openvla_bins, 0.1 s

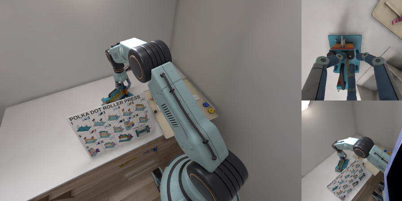R -190 -93 817, 0 59 81, 40 74 -54, 27, tips 0 -23 147, 18 11 146, -18 10 147. Base. Head -26 54. Camera 732, 0 -58 -81

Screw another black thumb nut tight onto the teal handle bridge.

131 125 130 128 128 128 45 128 129 129 129 127 129 128 128 128 128 128 128 128 128
